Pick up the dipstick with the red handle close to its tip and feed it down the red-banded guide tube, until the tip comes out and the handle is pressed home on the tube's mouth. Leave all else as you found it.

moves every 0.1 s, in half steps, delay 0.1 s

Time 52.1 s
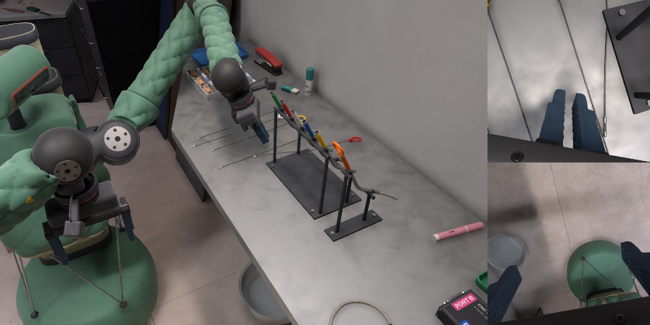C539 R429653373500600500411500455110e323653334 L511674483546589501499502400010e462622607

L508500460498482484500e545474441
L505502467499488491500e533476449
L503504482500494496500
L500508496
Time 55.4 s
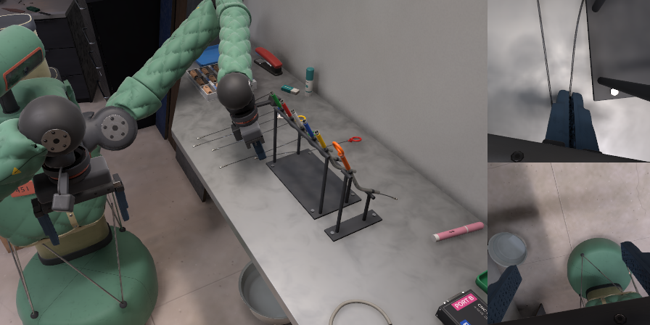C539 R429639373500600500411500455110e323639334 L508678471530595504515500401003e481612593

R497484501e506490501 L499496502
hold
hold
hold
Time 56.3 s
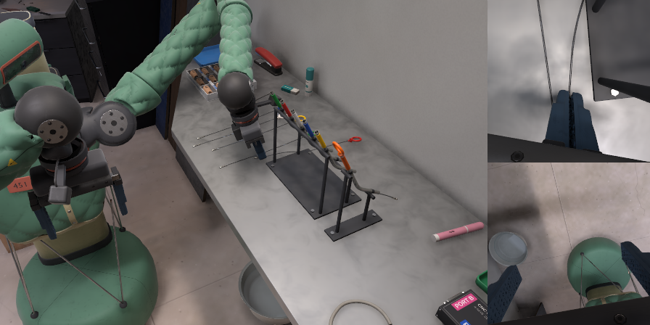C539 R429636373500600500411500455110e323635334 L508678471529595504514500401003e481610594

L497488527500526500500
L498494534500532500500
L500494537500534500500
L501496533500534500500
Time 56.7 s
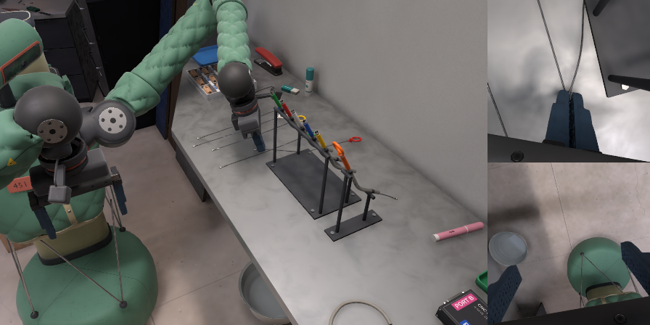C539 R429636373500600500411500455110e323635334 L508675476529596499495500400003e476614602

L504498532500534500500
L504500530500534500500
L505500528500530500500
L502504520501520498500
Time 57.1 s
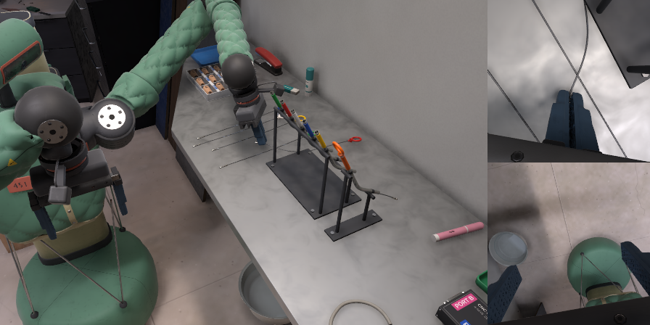C539 R429636373500600500411500455110e323635334 L509675483527596491470499405003e468620612

L500506511501512498500
L498508504
L499506502500502500510
L497504501500500500507
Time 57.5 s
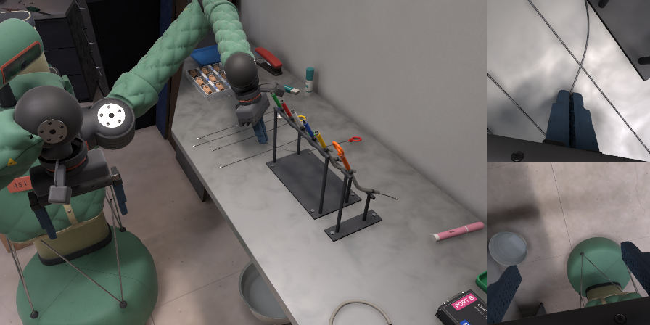C539 R429636373500600500411500455110e322635334 L510677486527596488460500409003e466623615

hold
L497496501
hold
L500498500502500505500
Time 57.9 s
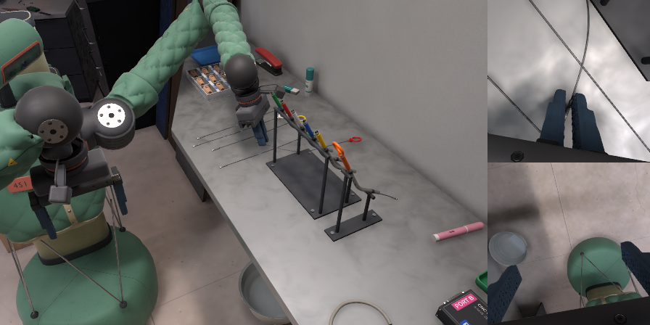C539 R429636373500600500411500455110e323635334 L510678486527596488460500409009e466623616

L503498499504500511500
L506498496508500517500
L507498494510500522500
L509500495509500524500
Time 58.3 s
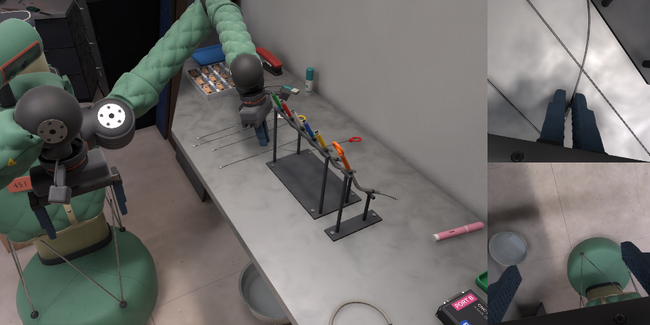C539 R429636373500600500411500455110e322635334 L511678486519598491459500409009e469623613

L508498497509500524500
L505498498507500518500
L503498499505500513500
L500498500504500506500
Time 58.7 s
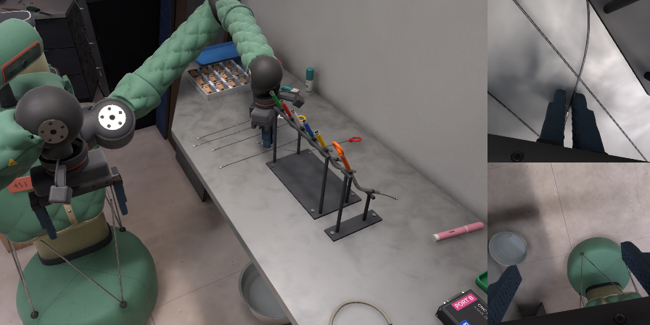C539 R429636373500600500411500455110e322635334 L513679485503600498460499409009e476623607

L498496499
hold
L497496501500500500491
hold
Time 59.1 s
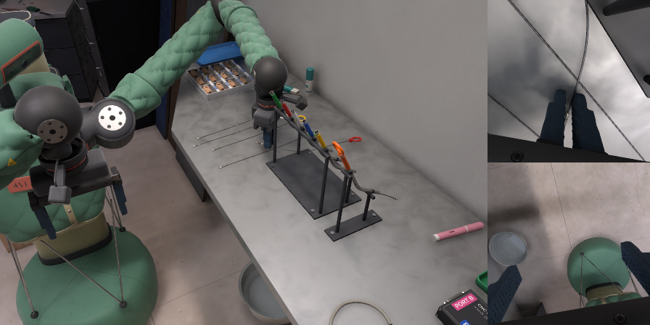C539 R429636373500600500411500455110e322635334 L513679484500600500460500409009e478623606

hold
hold
hold
hold
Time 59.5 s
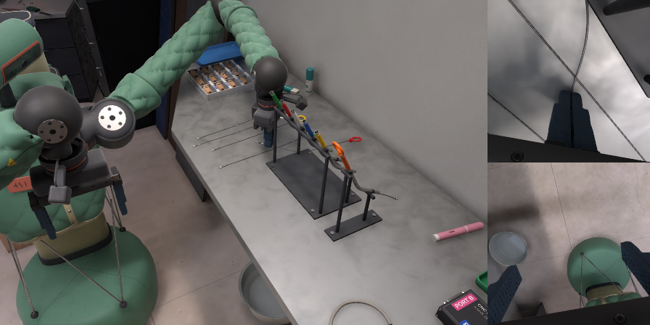C539 R429636373500600500411500455110e322635334 L513679484500600500460500409000e478623606

L502490505501504503500
L506484511502508505500
L516484524503510508500
L523490532505514509500
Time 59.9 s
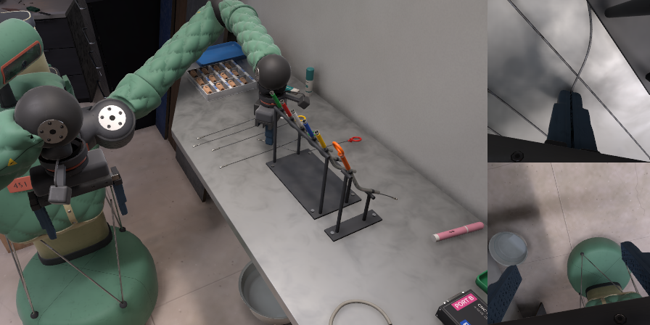C539 R429636373500600500411500455110e322635334 L514677486497600501456500410000e478623606

L533492536506518507500
L535496530504518506500
L533496525503514503500
L523496517502512501500
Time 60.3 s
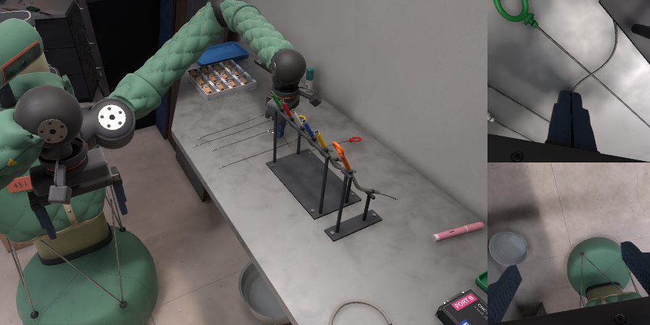C539 R429636373500600500411500455110e322635334 L521676493492600505445499416000e478625607

L513496510
hold
hold
hold
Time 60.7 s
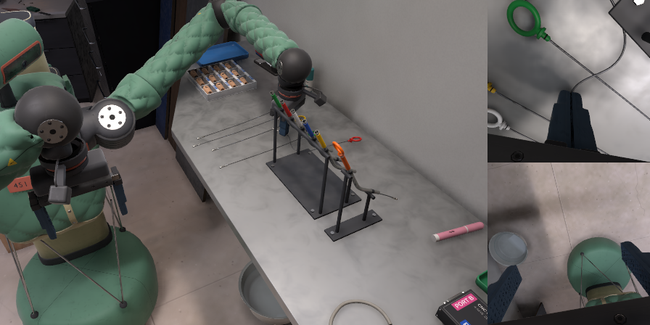C539 R429636373500600500411500455110e322635334 L524676495492599506442500419000e478625607

hold
hold
L498498506
L496496509
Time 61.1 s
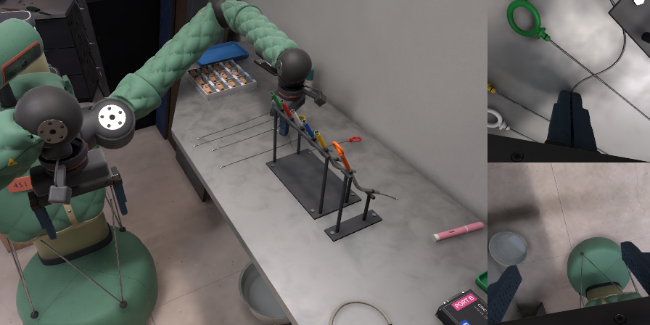C539 R429636373500600500411500455110e322635334 L524676495492599506442500419000e478625607

L495496511
L495496511
L495496511
L495496511
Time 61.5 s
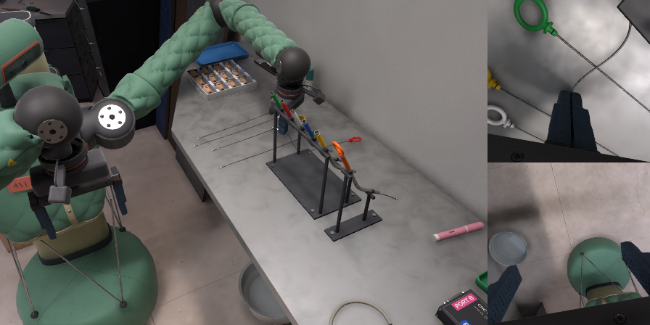C539 R429636373500600500411500455110e322635334 L524676497492599506442500419000e476625609

L494498513
L494498513e501508503
L494496513
L494496513
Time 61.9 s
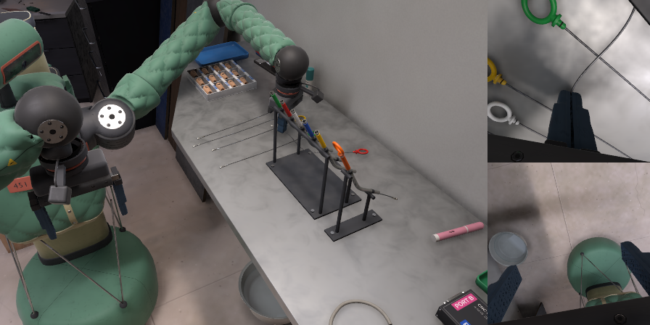C539 R429636373500600500411500455110e322635334 L523677499492599506442500419000e474625610

L494494513
L492494514
R495496502 L490494518
L489496521
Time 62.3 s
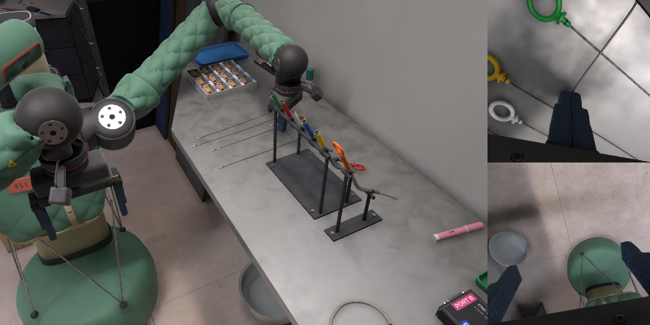C539 R429636373500600500411500455110e322635334 L523676500492600505442500419000e472625612

L490496519
L494496515
R499500497 L496498509
L496498509502500501500
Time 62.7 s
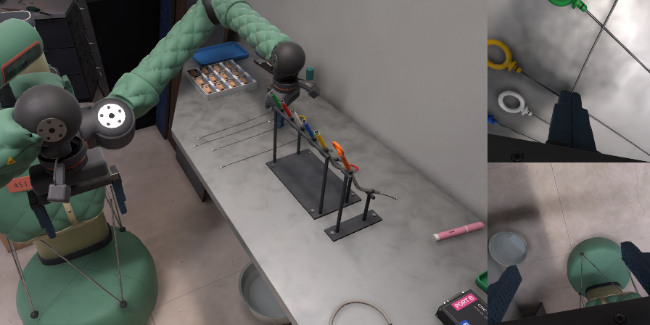C539 R429636373500600500411500455110e322635334 L521676504492600506442500419000e469624614

L494496513
L494496513
L494496508
L496496505
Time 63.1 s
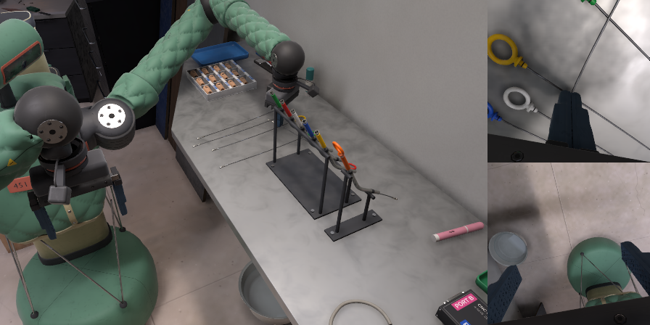C539 R429636373500600500411500455110e322636334 L521676506492599506442500419000e467624615

hold
hold
hold
hold
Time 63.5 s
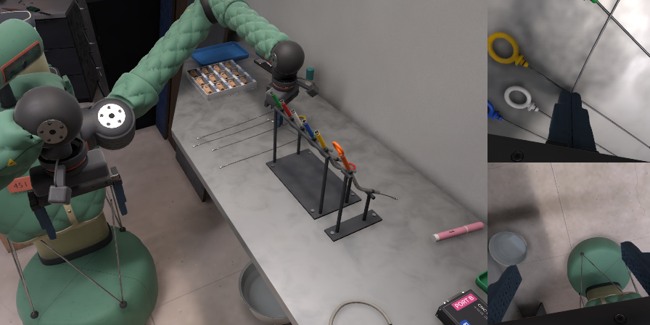C539 R429636373500600500411500455110e322636334 L521676507492599506442500419000e467624615

L500498500497506497500
L501500498495512496500
L501502498492518492500
L502504496491524490500
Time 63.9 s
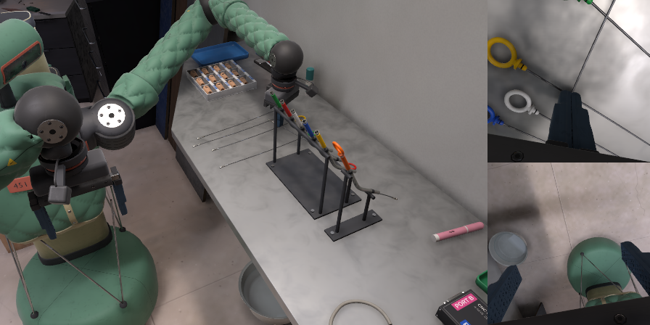C539 R429636373500600500411500455110e322636334 L521677506494600504437500422000e466625616

L502502496493522491500
L501500498496514494514
L498498499497506497500
L498498499
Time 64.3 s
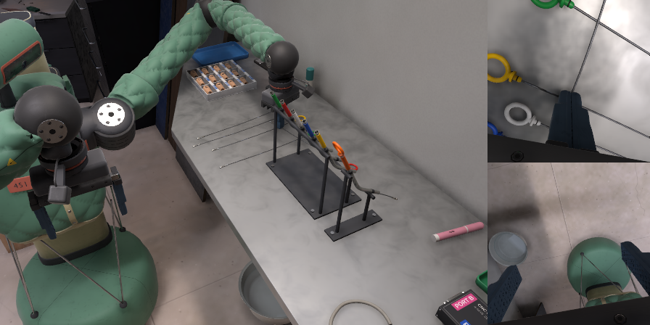C539 R429636373500600500411500455110e322636334 L522678506500600500427500431000e465629618

hold
hold
L503496497
L508496491
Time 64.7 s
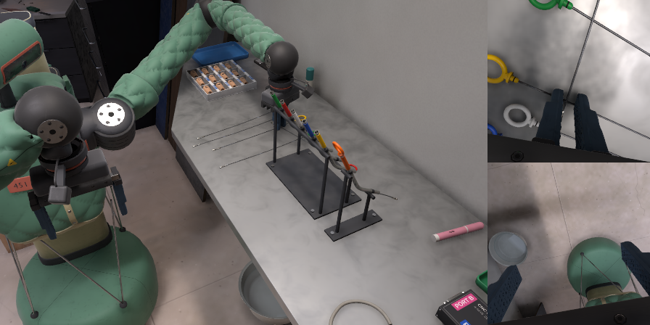C539 R429636373500600500411500455110e322636334 L522678505500600500427500431014e465629619

L513498486
L513498486
L513496486
L509496489
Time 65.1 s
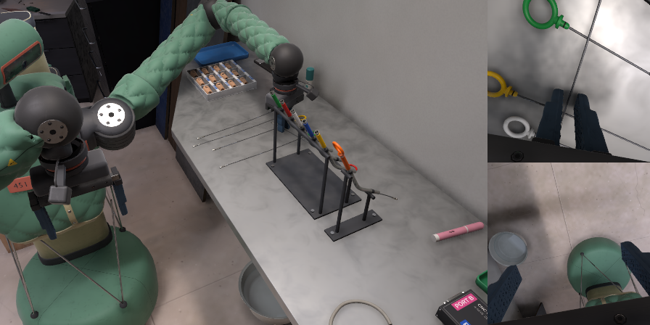C539 R429636373500600500411500455110e322636334 L525678502500600500427500431014e469629616

L503496493
hold
hold
hold
L499498502500504500500
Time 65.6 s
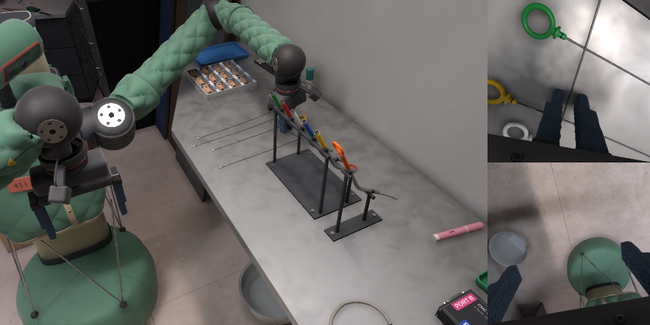C539 R429636373500600500411500455110e322636334 L526678501500600500427500431014e471630615

L499500502500508500497
L497500501500508500500
L497500501500506500500
hold
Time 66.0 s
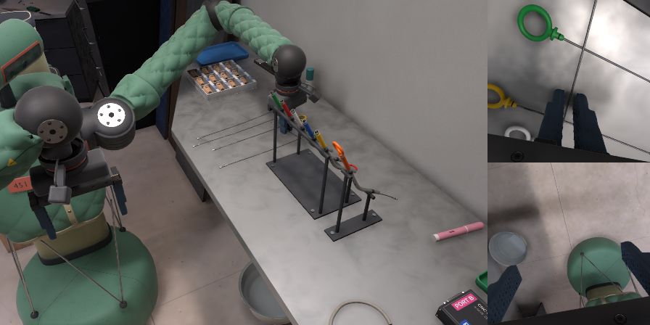C539 R429636373500600500411500455110e322636334 L526679501500600500424500435011e471630615

hold
L497496501498500499489
hold
hold
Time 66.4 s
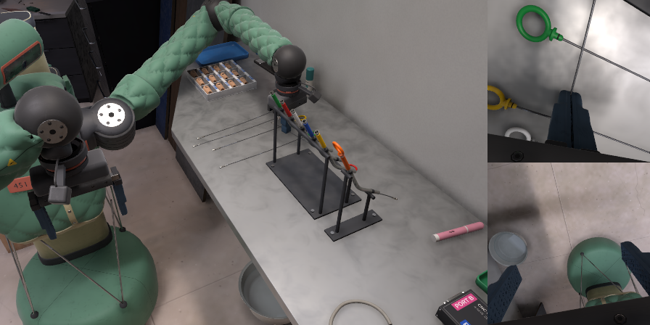C539 R429636373500600500411500455110e322636334 L527679501500600499424500435000e471630615

hold
hold
hold
hold
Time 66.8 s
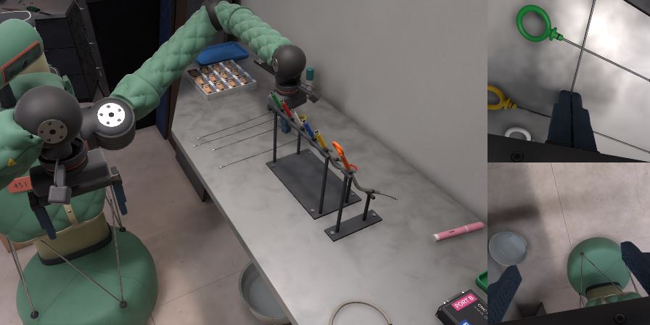C539 R429636373500600500411500455110e322636334 L526679501500600499424500435000e471631615

hold
hold
hold
hold
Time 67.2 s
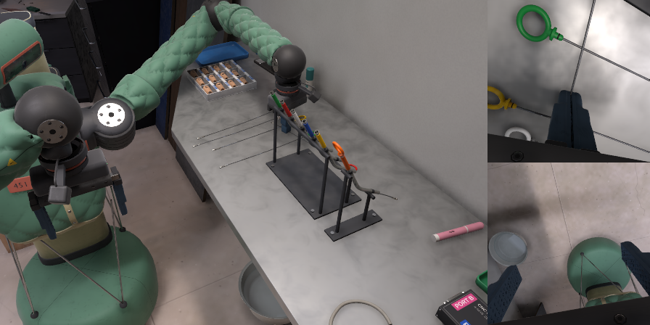C539 R429636373500600500411500455110e322636334 L526679501500600499424500435000e471631615

hold
hold
L498486499497500497500
L500474500491500492500
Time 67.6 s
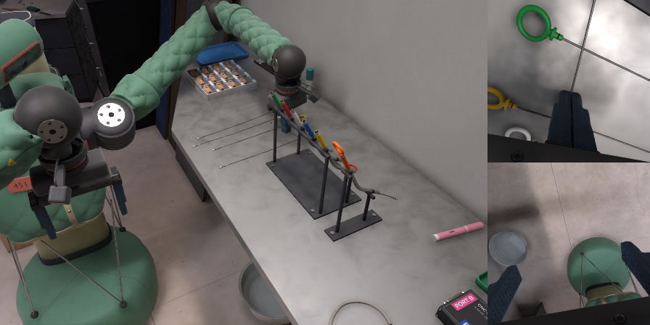C539 R429636373500600500411500455110e322636334 L527679501500600499424500435000e471631615

L501462498482500486500
L502456494476500479500
L505454493473500476500
L505456493472500475500e477540529
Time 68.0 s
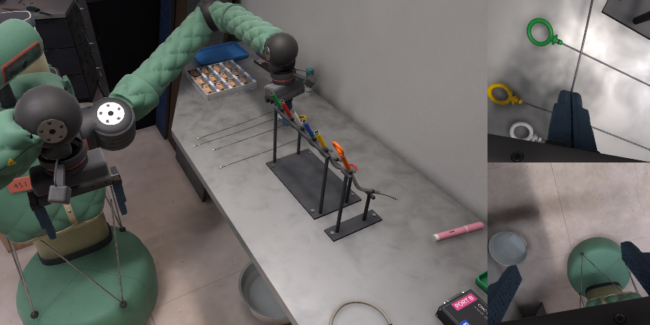C539 R429636373500600500411500455110e322636334 L527671500513598485424500435000e466633620

L506458492471500477500e479544528
L506456492471500477500
L505450493472500475500
L501444492472500475500
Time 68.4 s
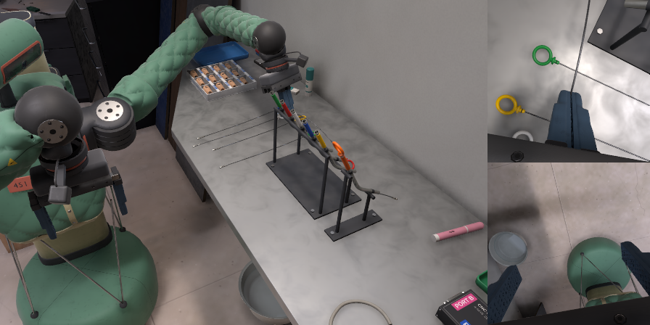C539 R429636373500600500411500455110e322636334 L529662498529589465424500435000e459641627

L502430490472500475500
L500416485474498474500
L489414474480494470500
L475418461486490468500
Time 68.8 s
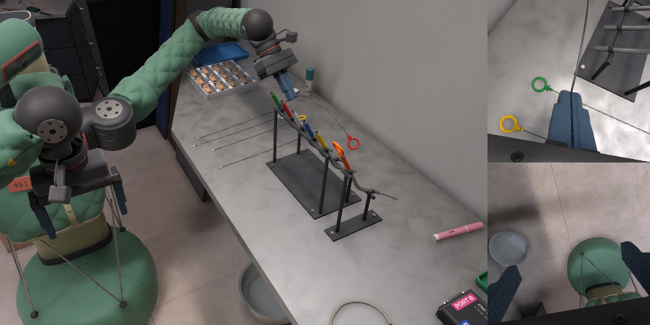C539 R429636373500600500411500455110e322636334 L530647495546574450425502434000e455648631

L466426453491486466500e521474481
L463432449494484467500
L460434446494482467500
L458434445494482467500
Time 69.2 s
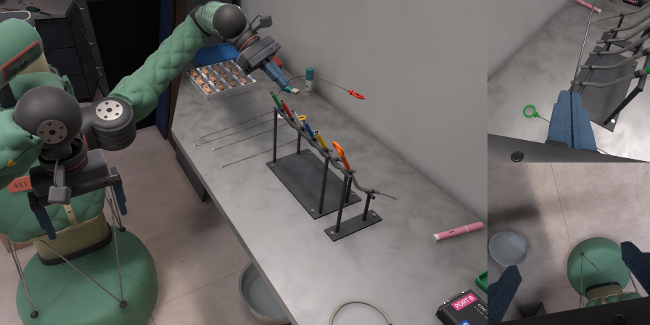C539 R429636373500600500411500455110e322636334 L523632485567557452434515426000e458642628

L456434444495482465500
L459436448496482468500
L458438450496484468500e558444436
L461442455497486471500e555448432
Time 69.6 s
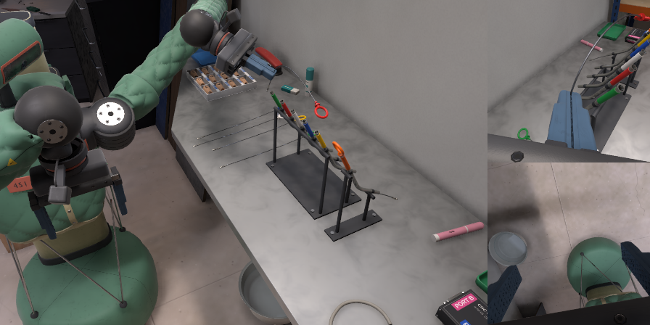C539 R429636373500600500411500455110e323636334 L514618473584537462450527418000e465628618

L464444456497486472500
L465446459498484473500e524420434
L465448461498486475500e523426431
L471462470497490481500e514444447
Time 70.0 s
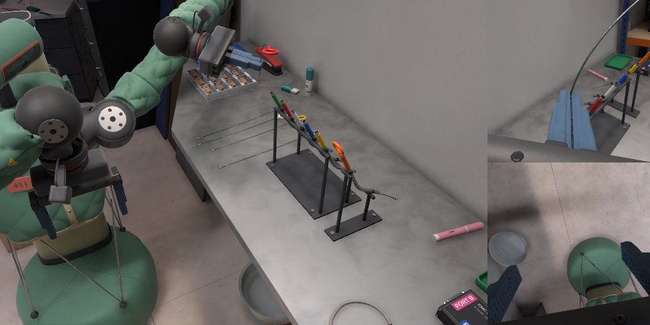C539 R429636373500600500411500455110e323635334 L507607464594519471466534412000e472613605

L482476481499494487500e504460465
L490486493499498493500e503482482
hold
hold
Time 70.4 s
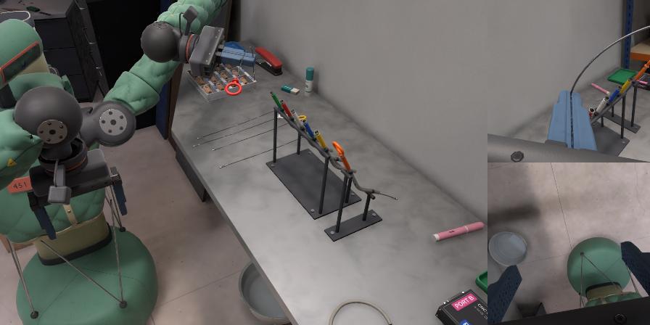C539 R429636373500600500411500455110e323635334 L503603460596511475473536411000e473605598

hold
hold
R497506501e506512501 L497506501e505506493
R497522501e506528501 L497522501e507524494
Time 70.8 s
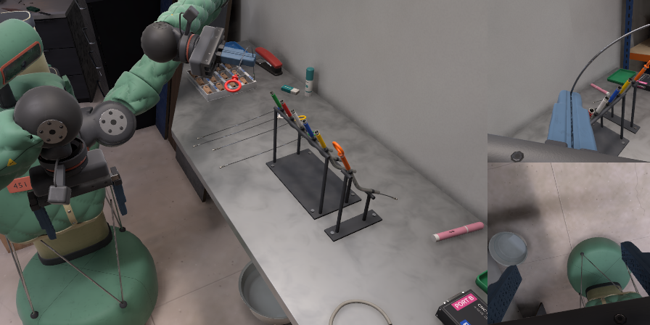C539 R429636373500600500411500455110e322635334 L504603460596511475472536411000e473605598

R497538501e506544501 L497536501e507538494
R498544499e504548500 L497542501e507544494
R497542501e506548501 L497542501e507544494
R497530501e506542502 L497532501e505538493
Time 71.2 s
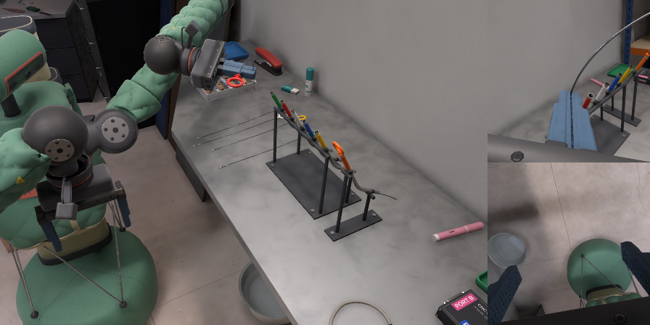C539 R429645373500600500411500455110e322643334 L504612460596511475472536411000e473612598

R497514501 L497514501e505522493
hold
hold
hold
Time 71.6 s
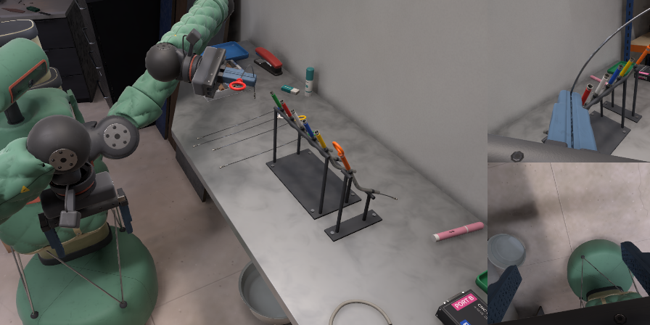C539 R429648373500600500411500455110e323648334 L504615460596511475472536411000e473617598

R497500501
L497498501
hold
hold
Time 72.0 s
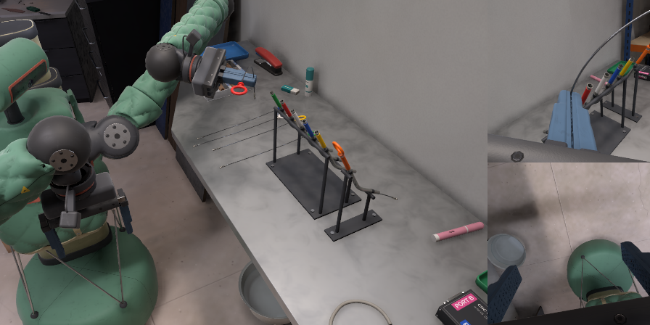C539 R429648373500600500411500455110e323648334 L504615460596511475472536411000e473617598

hold
hold
hold
hold
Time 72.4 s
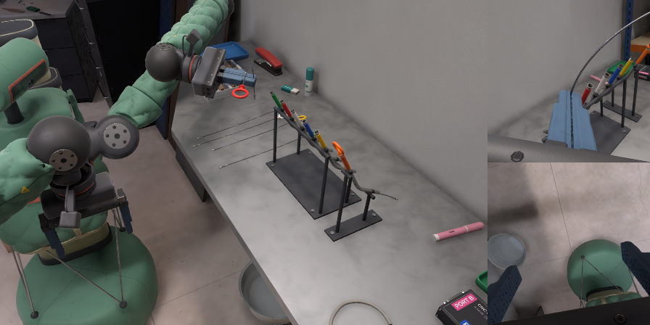C539 R429648373500600500411500455110e323648334 L504615460596511475472536411000e473617598

hold
hold
hold
hold
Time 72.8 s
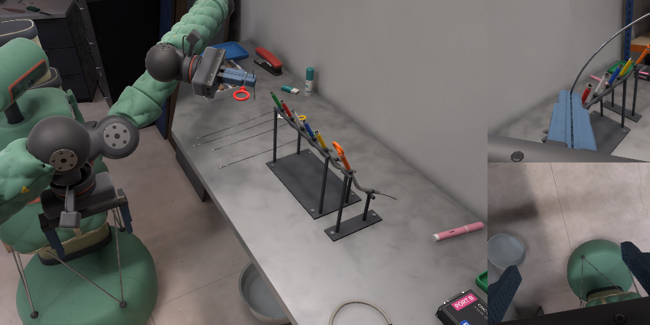C539 R429648373500600500411500455110e323648334 L504615460596511475472536411000e473617598

hold
hold
hold
hold
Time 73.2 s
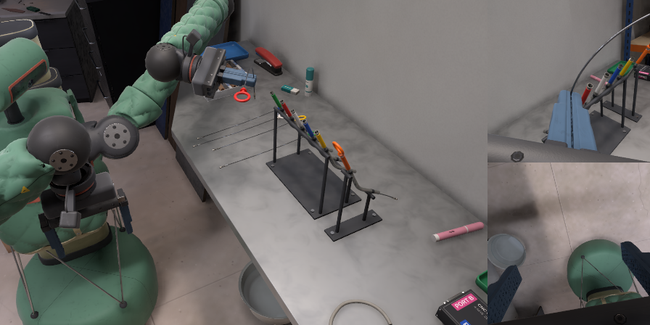C539 R429648373500600500411500455110e323648334 L504615460596511475472536411000e473617598

hold
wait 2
L498492495498500495500
L498486488497498488500
L502478481492496477500
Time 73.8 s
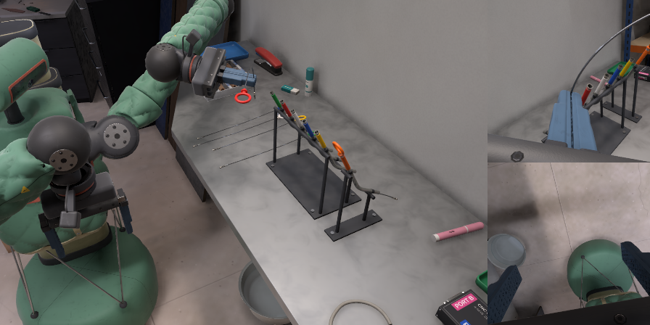C539 R429648373500600500411500455110e323648334 L504615460596509475473535410000e473617597

L503470473487496468500
L503468468486496466500
L503468468487494464500
L503468468487494464500
